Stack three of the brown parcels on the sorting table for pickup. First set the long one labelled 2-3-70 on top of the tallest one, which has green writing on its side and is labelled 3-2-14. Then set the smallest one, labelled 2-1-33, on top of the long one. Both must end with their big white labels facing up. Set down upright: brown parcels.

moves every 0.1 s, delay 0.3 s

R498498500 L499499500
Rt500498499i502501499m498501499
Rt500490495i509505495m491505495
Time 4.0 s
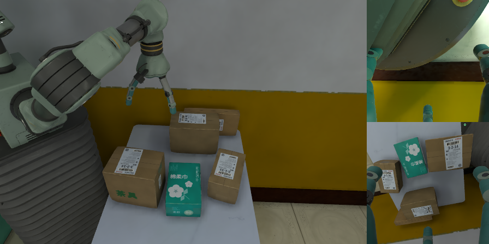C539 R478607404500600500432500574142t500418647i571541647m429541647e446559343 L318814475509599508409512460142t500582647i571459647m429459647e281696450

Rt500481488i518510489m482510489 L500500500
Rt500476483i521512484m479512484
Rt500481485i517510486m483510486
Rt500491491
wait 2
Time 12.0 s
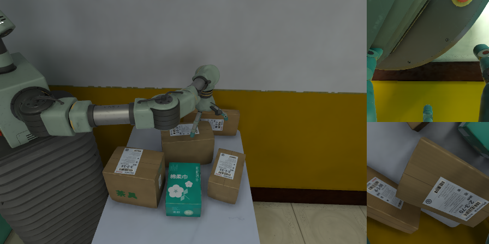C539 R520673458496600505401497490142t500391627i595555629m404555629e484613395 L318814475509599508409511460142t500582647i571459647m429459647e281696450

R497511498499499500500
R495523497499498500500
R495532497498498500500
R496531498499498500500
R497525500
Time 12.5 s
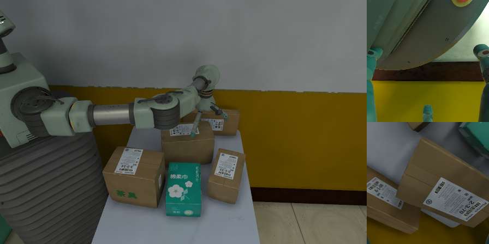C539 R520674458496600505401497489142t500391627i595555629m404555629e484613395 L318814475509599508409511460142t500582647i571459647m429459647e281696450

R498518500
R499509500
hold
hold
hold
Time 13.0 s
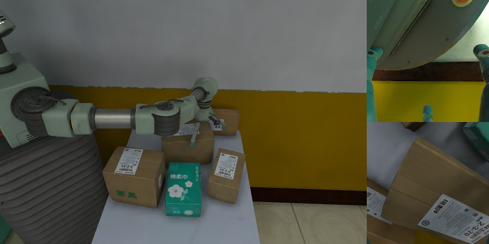C539 R519686457496600503401496487142t500391627i595555629m404555629e484620396 L318814475509599508409511460142t500582647i571459647m429459647e281696450

Rt500505504i496498503m504497503
R498499500t500506505i495497503m505497503
Rm504498503
Rt500505504i496498502m505498503
Rt500504504i495497503m505497503
Rt500504504i495497504
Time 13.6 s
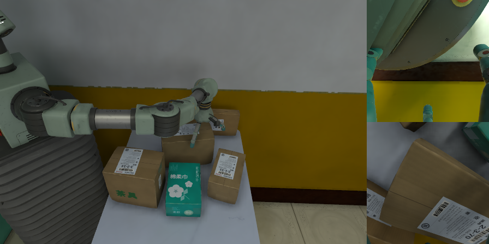C539 R519687457496600503401496487142t500395630i592553632m408553631e484621395 L318814475509599508409511460142t500582647i571459647m429459647e281696450

Rt500504503i495497504m504497503
Rt500505504i496497504m504498504
Rt500505504i496497504
Rt500504503i496498503m504498503
Rt500505503i495497503m506497504
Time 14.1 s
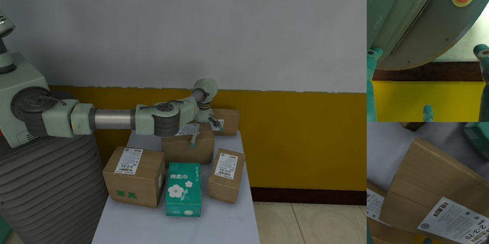C539 R519687457496600503401496487142t500401636i585549636m414549635e484621395 L318814475509599508409511460142t500582647i571459647m429459647e281696450

Rt500505503i495497504m506497504
hold
Rt500503502i497498503m499500500
R499498500t500503502i495497503
Rt500503502i494497503
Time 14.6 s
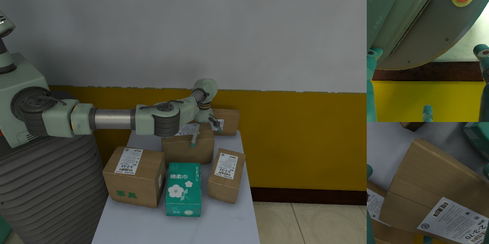C539 R519687457496600503401496487142t500409641i579545641m421546641e484621395 L318814475509599508409511460142t500582647i571459647m429459647e281696450

Rt500503502i498499501
Rt500503502
Rt500503502
Rt500503502
Rt500503501
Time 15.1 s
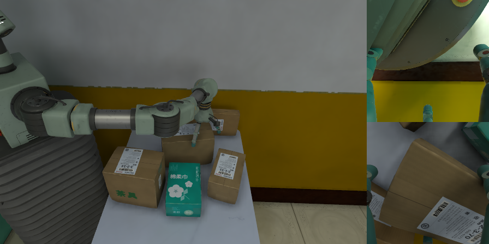C539 R519687457496600503401496487142t500413644i575543644m420546641e484621395 L318814475509599508409511460142t500582647i571459647m429459647e281696450

Rt500503500
Rt500502500
Rt500497499i498499501m503499502
Rt500501501i491495504m510495505
hold
Rt500504501i491495504m509495504
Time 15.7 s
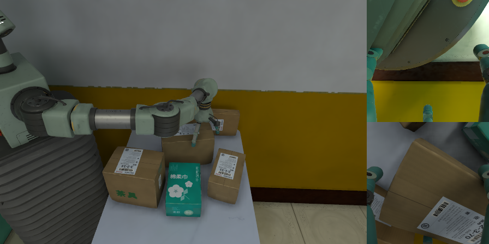C539 R519687457496600503401496487142t500418646i575543644m420546641e484621396 L318814475509599508409511460142t500582647i571459647m429459647e281696450

Rt500504501i490495504m509495504
Rt500504501i489495505m510495505
Rt500504501i488494505m512494505
Rt500503501i486494505m513494506
Rt500503501i485493505m514494506
Rt500503501i484493505m516493506
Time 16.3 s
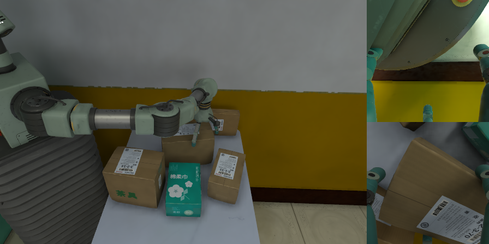C539 R519687457496600503401496487142t500423648i573541645m423543643e484621396 L318814475509599508409511460142t500582647i571459647m429459647e281696450

Rt500504501i483493505m517493506
Rt500504501i482492506m518492507
Rt500504501i480492506m519492507
Rt500504501i479492506m520491507
Rt500504501i478491506m522491507
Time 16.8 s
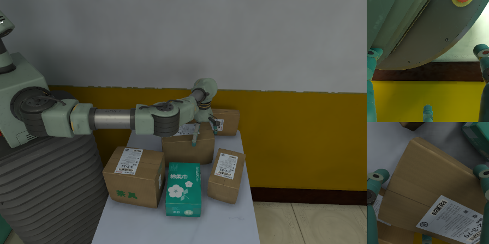C539 R519687457496600503401496487142t500428649i572538646m424541643e484621396 L318814475509599508409511460142t500582647i571459647m429459647e281696450

Rt500504500i476491506m523490507
Rt500504500i475490506m524490507
Rt500505500i473489506m525489507
Rt500506501i472489506m527489507
Rt500507501i471488506m528488507
Rt500508501i469488506m529488507
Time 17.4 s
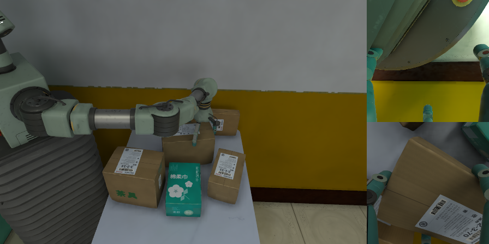C539 R518687457496600503401496487139t500433650i572537646m424539644e484621396 L318814475509599508409511460142t500582647i571459647m429459647e281696450

Rt500509501i468487506m530488507
Rt500510501i466486506m531487507
Rt500511502i465486506m533486508
R501496500t500512502i463485506m534486508e500498501 L500496500e500497500
R501492500t500513501i462484505m535485507e500494501 L500492500e500492500
R500490500t500515501i461484505m537484507e500491501 L500490500e500490501
R499490500t500516501i460484505m538484507 L499493500e501493501
Rt500518502i459484505m539485507 L499497500
Rt500520501i458484504m541485506
Rt500521501i456483504m542484506
Rt500522502i455482504m543484506
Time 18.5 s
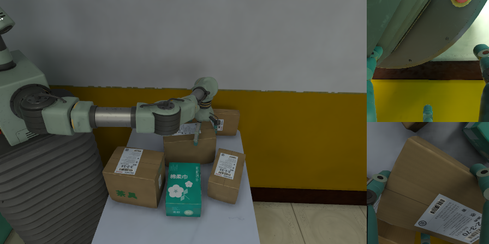C539 R520685457497600503401497487136t500433650i571534647m425537644e484619395 L318811475509599508409511460142t500582647i571459647m429459647e281693450

hold
hold
R498493500 L499498500
L499497500
R498493500
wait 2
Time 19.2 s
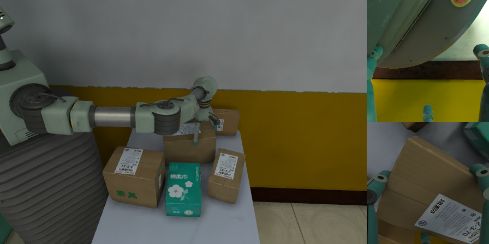C539 R519685457497600503401498487136t500433650i570534647m426537644e484619395 L318811475509599508409511460142t500582647i571459647m429459647e281693450

hold
R489481494500501502500
R481467489500503502500
R473450483500504502500
R468444480500505502500
R466444476500506502500
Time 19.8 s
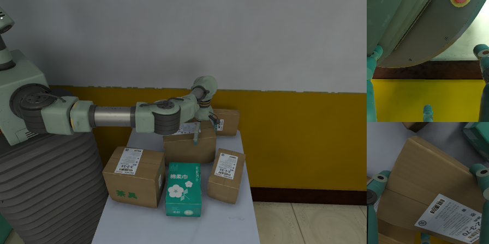C539 R519684457497600503401498487136t500433650i570534647m426537645e484618394 L318810475509599508409511460142t500582647i571459647m429459647e280693450

R465448472500507503500
R464453466500507503500t500523501m544485506
R464458461500507503500
R463463456500507503500
R463467453500507503500
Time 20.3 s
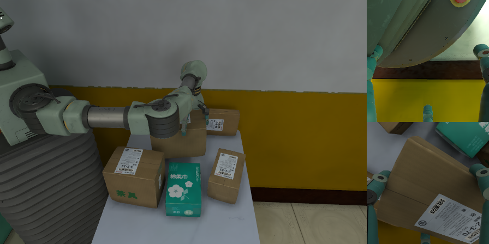C539 R506663448498600504400498496136t500433650i570534647m426537645e483608379 L318810475509599508409511460142t500582647i571459647m429459647e280693450

R463468452500507503500
R462470451499506504500i457484503
R461469452499505504500
R460470453498504504500
R459470456498504503500m547487506
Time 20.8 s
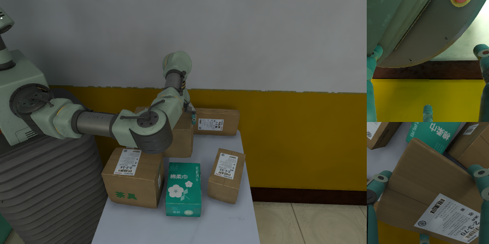C539 R491648430498600506400497507134t500433650i568533648m424535644e478604359 L318810475509599508409511460142t500582647i571459647m429459647e280693450

R459471459498504503500
R463474465499504504500
R470478472
R482485484499501503500i456487503
hold
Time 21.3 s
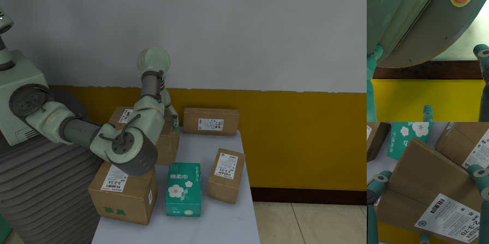C539 R476638411498600507401497515134t500433650i568532648m424536644e469603341 L318810475509599508409511460142t500582647i571459647m429459647e280693450

hold
hold
Ri455488503m545483506
R498496500501500502500
hold
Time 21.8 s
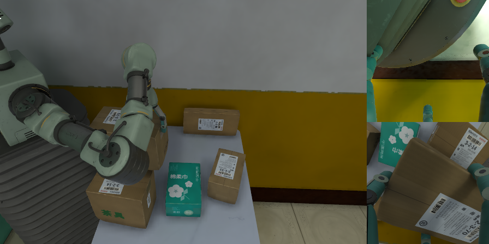C539 R467632402496600505402495518134t500434650i570532647m426538644e465604337 L318810475509599508409511460142t500582647i571459647m429459647e280693450

R496496496501500503500
R493498488500500503500
R490499479
R488501472499500503500i455489503m545483506
R487501469499500503500
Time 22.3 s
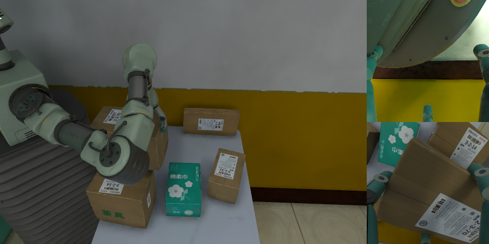C539 R467632402495600506402494518134t500434650i570532647m426538644e465604336 L318810475509599508409511460142t500582647i571459647m429459647e280693450

R486502468499500504500
R487502470499500503500
R488503473
R490505478
R492508485e482508484
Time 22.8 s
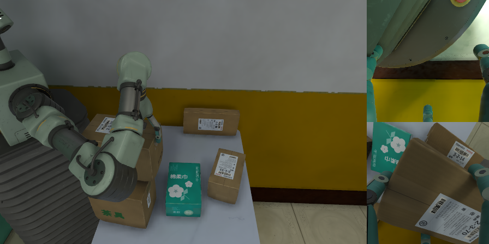C539 R462634390493600504402492518134t500434650i569533648m425537644e458609328 L318810475509599508409511460142t500582647i571459647m429459647e280693450

R495510492t500521501i455490503m545483506e487503488
R497509498e490500490
R498506500
hold
hold
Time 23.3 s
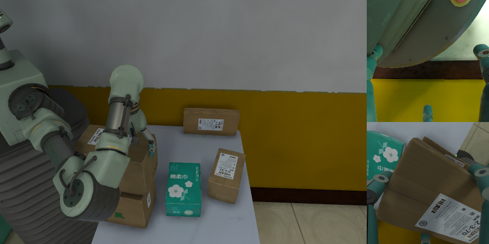C539 R459638381492600503402492518134t500434650i569533648m425537644e450613320 L318810475509599508409511460142t500582647i571459647m429459647e281692450

hold
R498503499501500501500t500513502i473490505m527489507
Rt500505501i489497503m511495504
Rt500499500i501500500m500500501
R499502498502500501500t500498500i501501500m499501500
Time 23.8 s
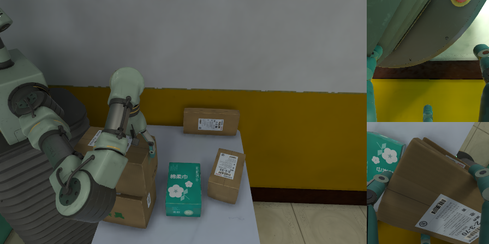C539 R459640381493600502402492519134t500435650i569534647m425537644e449613319 L318810475509599508409511460142t500582647i571459647m429459647e281692450

Rt500498501i502502500m499501501
Rt500497501i503502499m500501500
Rt500484494i509509493m498506497
Rt500476489i515513488m492510491
Rt500471483i521517483m482516482
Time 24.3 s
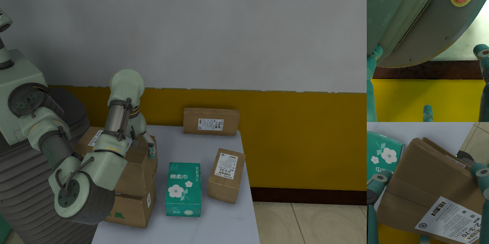C539 R459641381492600503402492519142t500432650i572535647m420539642e449613319 L318810475509599508409511460142t500582647i571459647m429459647e281692450

Rt500477485m485513486
Rt500484488m493507494
Rt500493493i503503497m498502498
Rt500496495m501499501
hold
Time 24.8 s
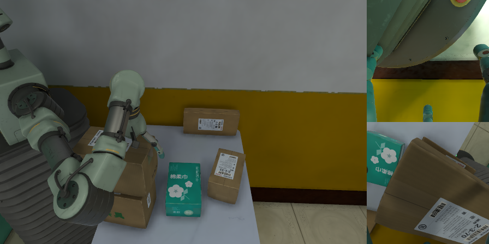C539 R459641381492600504402491519142t500404638i590550634m407552631e448613319 L318810475509599508409511460142t500582647i571459647m429459647e281692450

Ri501501499
R500487497
R500474491e498489499 Le499500500
R494468476502499501500e480486486 Le499500500
R486472460505497502500e453485470
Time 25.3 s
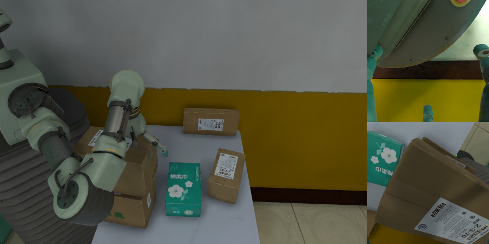C539 R459641381492600504402492519142t500392628i595555629m404555628e448613319 L318810475509599508409511460142t500582647i571459647m429459647e281692450

R478483445509494504500e424485458
R474495439512492506500e405483457
R472507439514491507500e400486465
R472516442515491508500
R473528449516490509500
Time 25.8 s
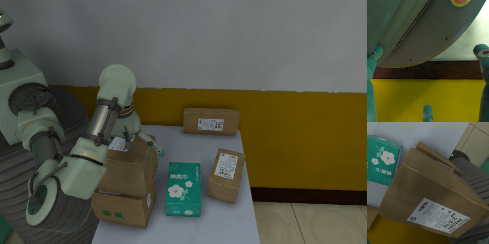C539 R456631369489599508402488515142t500392628i595555629m404555628e435608310 L318810475509599508409511460142t500582647i571459647m429459647e281692450

R475540457516490511500
R479552471516489511500e466512497
R483559483515489511500e484522498
R487564495514490511500
R490566502513490511500
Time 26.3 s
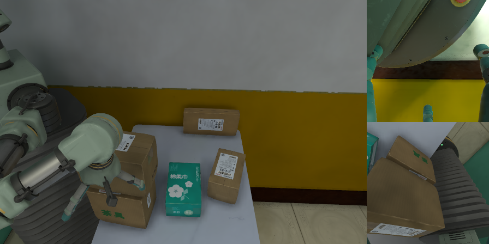C539 R443640345474592529404474496142t500392628i595555629m404555628e398605300 L317810475509599508409512460142t500582647i571459647m429459647e281692450

R491566506511491511500e514528501
R491566507509492510500e518531503
R491566508506495506500e513534504
R492565508e508535505
R493564509e504536506
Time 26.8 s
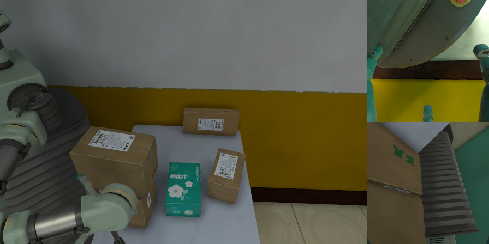C539 R437667342453577543412461474142t500392628i595555629m404555628e397616300 L318810475509599509409512460142t500582647i571459647m429459647e281692450

R495561510e504536507
R497552510e505533508
R498542509
R499526506
R500513504
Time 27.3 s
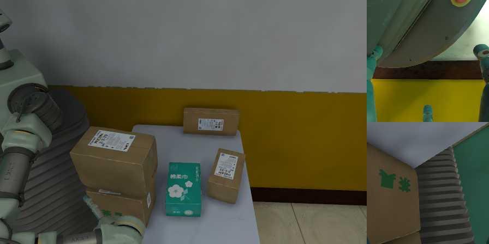C539 R433696345447572545415457468142t500392628i595555629m404555628e401631302 L318810475509599508409512460142t500582647i571459647m429459647e281692450

R500503502
hold
hold
hold
hold
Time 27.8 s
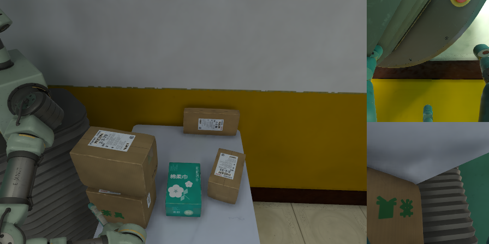C539 R433708348447572545415458468142t500392628i595555629m404555628e402638304 L317810475509599508409512460142t500582647i571459647m429459647e281692450

R500499501
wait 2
R502499508
R503499515
R504499522
R505499525
R507498526e510513506
R507498529t500498499e512515507
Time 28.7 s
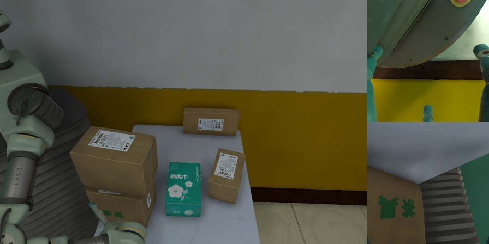C539 R434708350447572545415458468142t500392628i595555629m404555628e403639305 L317810475509599508409512460142t500582647i571459647m429459647e281692450

R508498531e514515508
R508498531t500497499m498497500e515514508
R509498530t500497498e516513509
R509499529m497496499e516513509
R508499528e516512509
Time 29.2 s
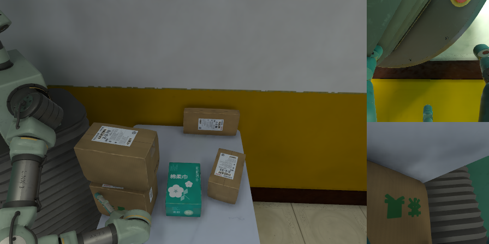C539 R436708360447572545415458468142t500393628i595555629m406557629e406644307 L317810474509599509409512460142t500582647i571459647m429459647e281693450

R508499526t500497498m496496499e515512509
R507499523499500500500e513510508
R506499519t500497498
R504498513t500498498m496497498
Rm496497498
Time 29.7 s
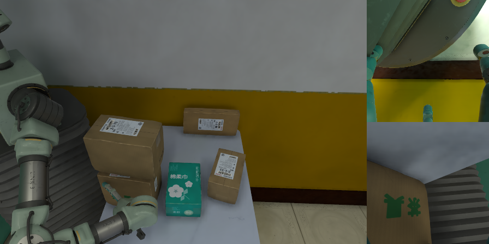C539 R439708370447572545415458468142t500391628i595555629m406556629e413649310 L317810475509599509409512460142t500582647i571459647m429459647e281693450

hold
hold
R504489492
R509479482499501500500m496497498
R519468470498506499500t500499498e498476489
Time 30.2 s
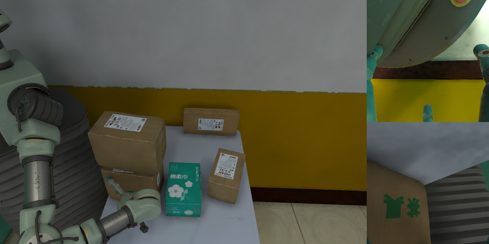C539 R441708375447572544415458467142t500391627i595555629m405555629e415651312 L317810475509599509409512460142t500582647i571459647m429459647e281692450

R529462465497511497500t500500499m501502500e495477489
R538458466495521495500m502503500e491483491
R545458470492529494500t500499499e490491494
R547461476490534494500m501501500e492498497
R547465480488536494500e497502500
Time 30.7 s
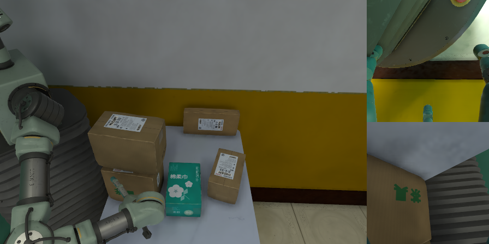C539 R449698365453574547412459476142t500392627i595555629m403553628e415644309 L318810475509599508409512460142t500582647i571459647m429459647e281692450

R545467483487536495500e502502501
R544469485487536496500e508500502
R545471490487536497500e516499504
R546475496487536499500e525497506
R548480506487536500500m499501499e533496509
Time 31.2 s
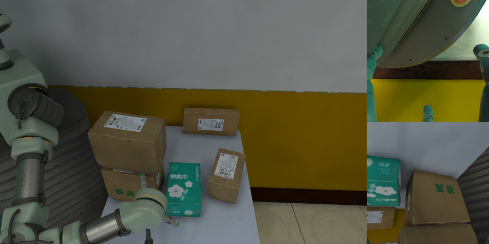C539 R470682355485586550410468529142t500392627i595555629m405554629e412643307 L318810475509599508409512460142t500582647i571459647m429459647e281692450

R548486515487537502500e540494512
R546493525487537503500e546492516
R544498532487537504500e551488520
R542502537488536506500e554477522
R541504540489536507500e557460524
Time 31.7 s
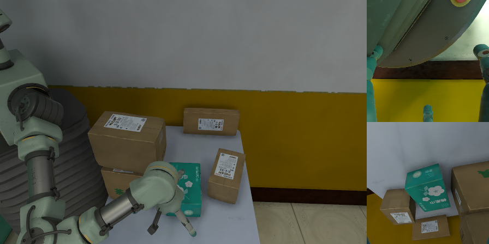C539 R492674355509594533440478577142t500392627i595555629m405555629e423641310 L318810475509599508409512460142t500582647i571459647m429459647e281692450

R541506542490537508500e561441530
R543507543491537509500e564425541
R546507546492537510500e567420559
R549507548494535509500e564432576
R551509551496526507500e555461583
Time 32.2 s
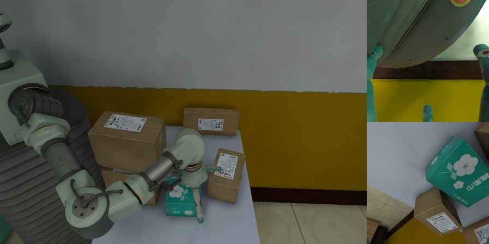C539 R511676371510599510492491599142t500392627i595555629m404555628e448628320 L318810475509599508409511460142t500582647i571459647m429459647e281692450

R550509553499516504500e545490581
R546510549e535508574
R539509543e526514566
R526506529
hold
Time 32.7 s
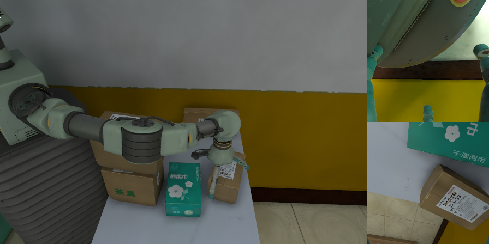C539 R533680391500600499533501594142t500392627i595555629m404555628e474603351 L318810475509599508409511460142t500582647i571459647m429459647e280692450

R502500504
hold
hold
hold
hold
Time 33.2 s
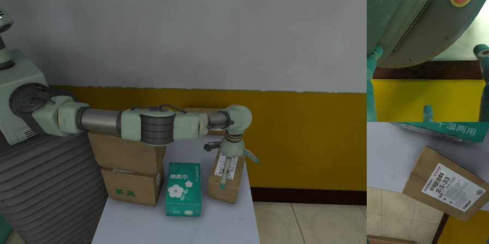C539 R542682401500600500533500594142t500392627i595555629m404555628e481607369 L318810475509599508409511460142t500582647i571459647m429459647e280692450

R499513501
R499528502
R499540502500499500500
R500540501
R499533501
R499524501
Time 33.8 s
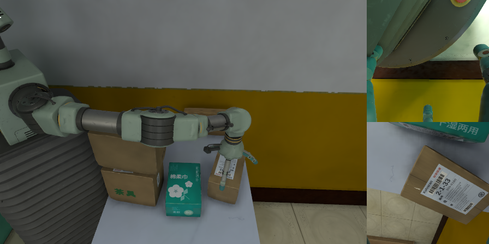C539 R542686401500600500533500594142t500392627i595555629m404555628e482609370 L318810475509599508409511460142t500582647i571459647m429459647e281692450

R498512500
hold
hold
hold
hold
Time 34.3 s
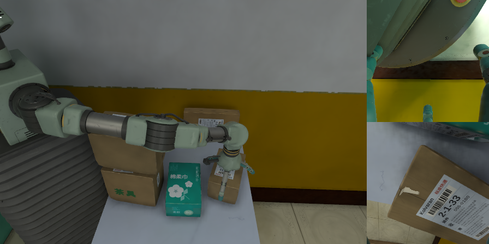C539 R542701402499600500533500595142t500392627i595555629m404555628e483617374 L318810475509599508409511460142t500582647i571459647m429459647e280692450

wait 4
R498498500t500505505i495497504m505497504
hold
Rt500505504i495497503m505497503
Rt500507506i495497503m505497503
Rt500507505i495497503m505497503
Ri495497504m505497504
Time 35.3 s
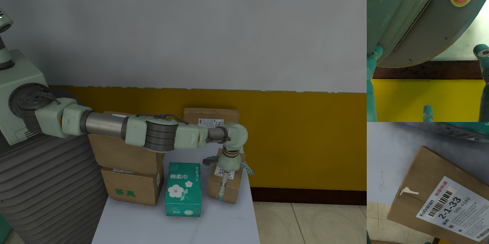C539 R542701402500600500533500595142t500396631i591553632m409553632e482617374 L318810475509599508409511460142t500582647i571459647m429459647e280692450

Rt500506504i495497504m505497504
Rt500504503i496497504m504498504
Rt500503503i496498504m504498504
Rt500503502i496498503m504498503
Rt500504503i495497504m506497504
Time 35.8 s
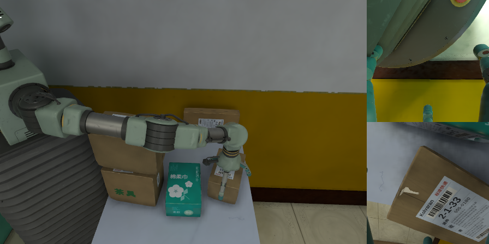C539 R542701402500600500533500595142t500405638i584548637m416548637e482617374 L318810475509599508409511460142t500582647i571459647m429459647e280692450

Rt500505503i494497504m506497504
hold
Rt500504502i495497503m504497503
Rt500503502i496497503m504497503
Rt500503502i496498503m504497503
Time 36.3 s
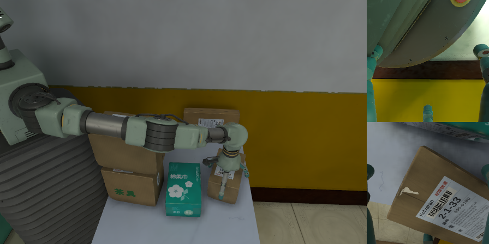C539 R542701402500600500533500595142t500410642i578545642m422545642e482617374 L318810475509599508409511460142t500582647i571459647m429459647e280692450

Rt500503502i496498502m504498502
Rt500504502i495497501m505497501
Rt500504502i499499501m505498501
Rt500504501i501501500m505497500
Rt500504500m504498500
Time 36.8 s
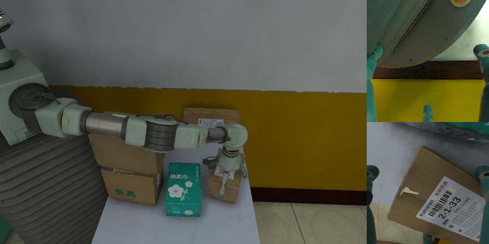C539 R542701402500600500533500595142t500415645i572542646m428541646e482617374 L318810475509599508409511460142t500582647i571459647m429459647e280692450

Rt500504500m500500499
Rt500505500m499501500
Rt500504500
Rt500504500
hold
Rt500502500
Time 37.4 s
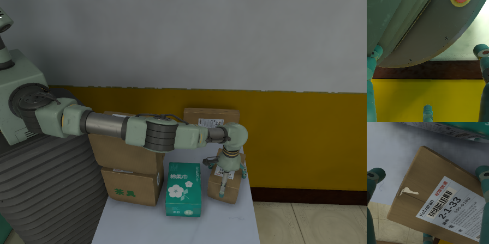C539 R542701402500600500533500595142t500424647i573542646m432539646e482617374 L318810475509599508409511460142t500582647i571459647m429459647e280692450

hold
Rt500501500
Rt500501500
Rt500501500
Rt500504501i489493504m511494503
Rt500516503i473484507m527484505
Rt500528502i456475505m543475501
Rt500529500i453475503m547475499
Ri454479502
Rm546480498
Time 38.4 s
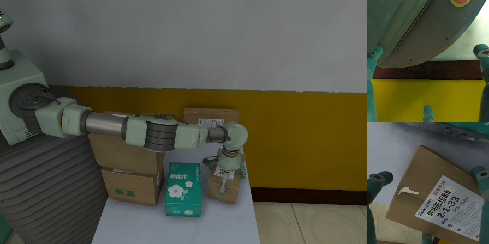C539 R542701402500600500533500595125t500438649i568536648m435534648e482617374 L318810475509599508409511460142t500582647i571459647m429459647e280692450

hold
R498499498500500499500
hold
hold
R499499499
